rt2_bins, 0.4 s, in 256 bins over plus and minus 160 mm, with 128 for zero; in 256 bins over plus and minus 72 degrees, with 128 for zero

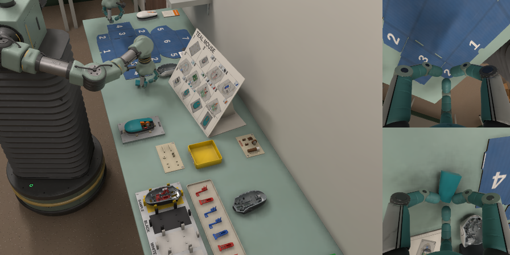R 574 -3 13, -1 14 -99, 29 95 13, 22, tips 0 -21 132, 16 10 132, -14 8 131. L 374 378 134, 0 0 -100, -8 -100 0, 18, tips 0 17 133, 15 -8 132, -15 -8 133. Base. Camera 764 -1498 1175, 1 71 -70, 100 -1 1

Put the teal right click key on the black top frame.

0 135 91 162 128 128 133 224 128 128 128 128 128 128 128 128 128 128 128 128 128 128 128 223 128 128 128 128 128 128 128 128 128 128 128 128
